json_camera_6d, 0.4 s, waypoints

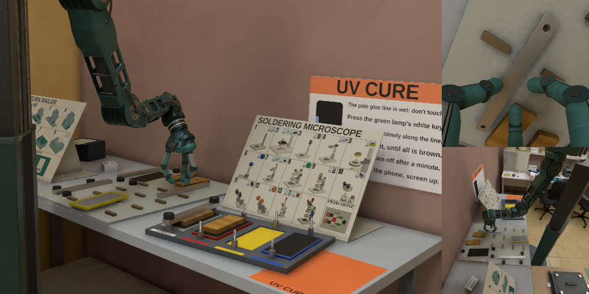R -128 102 1749, -2 98 18, -75 -14 65, 36, tips 0 -26 152, 23 13 153, -23 13 153. Base. Camera 467, 2 -98 -18
{"arm": {"position": [-0.128, 0.102, 1.749], "rotation": [-0.662, 0.120, -0.739, -0.749, -0.137, 0.649], "gripper": 0.036, "thumb": [0.000, -0.026, 0.152], "index": [0.023, 0.013, 0.153], "middle": [-0.023, 0.013, 0.153]}, "base": [0.000, 0.000, 0.000]}

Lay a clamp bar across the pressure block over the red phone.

{"arm": {"position": [-0.129, 0.129, 1.753], "rotation": [-0.663, 0.122, -0.739, -0.749, -0.138, 0.648], "gripper": 0.035, "thumb": [0.000, -0.027, 0.152], "index": [0.023, 0.013, 0.152], "middle": [-0.022, 0.014, 0.153]}, "base": [0.000, 0.000, 0.000]}
